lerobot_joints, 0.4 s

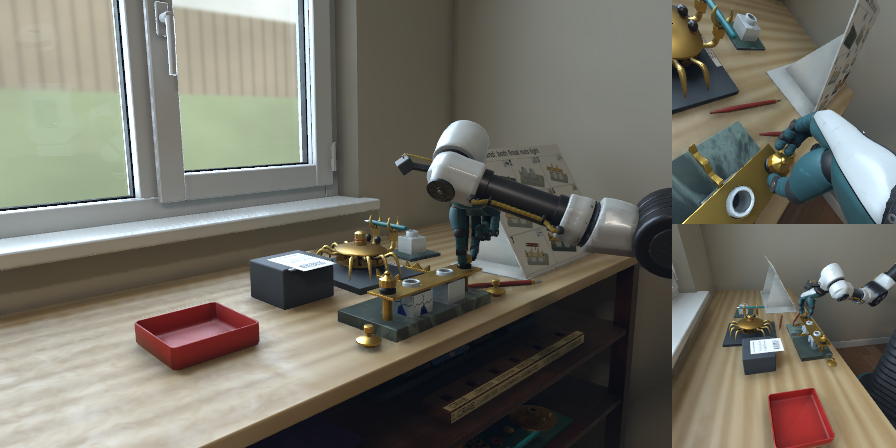R joints 28 20 84 -20 -109 83, 463 -468 87, 0 0 -100, -14 -99 0, 31, tips 15 24 124, 24 69 125, 6 70 125, -10 40 66, -21 39 60. Torso joints 318. Base. Camera 384 495 317, 32 -93 -18, -95 -32 -2
{"j1.pos": 27.8, "j2.pos": 19.5, "j3.pos": 83.8, "j4.pos": -20.4, "j5.pos": -108.7, "j6.pos": 83.1, "grip.pos": 32, "thumb_x.pos": 15.2, "thumb_y.pos": 23.9, "thumb_z.pos": 124.4, "index_x.pos": 24.1, "index_y.pos": 69.5, "index_z.pos": 125.2, "middle_x.pos": 6.5, "middle_y.pos": 69.6, "middle_z.pos": 125.1, "ring_x.pos": -10.0, "ring_y.pos": 40.4, "ring_z.pos": 66.0, "little_x.pos": -21.0, "little_y.pos": 38.8, "little_z.pos": 59.5, "t1.pos": 318.3, "forward.pos": 0.0, "left.pos": 0.0, "turn_left.pos": 0.0}

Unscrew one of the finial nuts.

{"j1.pos": 27.8, "j2.pos": 19.6, "j3.pos": 83.9, "j4.pos": -20.4, "j5.pos": -108.7, "j6.pos": 83.0, "grip.pos": 20, "thumb_x.pos": 15.3, "thumb_y.pos": 30.1, "thumb_z.pos": 124.5, "index_x.pos": 24.1, "index_y.pos": 63.5, "index_z.pos": 125.2, "middle_x.pos": 6.5, "middle_y.pos": 63.5, "middle_z.pos": 125.1, "ring_x.pos": -9.8, "ring_y.pos": 40.2, "ring_z.pos": 65.4, "little_x.pos": -20.7, "little_y.pos": 38.7, "little_z.pos": 59.5, "t1.pos": 318.3, "forward.pos": 0.0, "left.pos": -0.2, "turn_left.pos": 0.0}
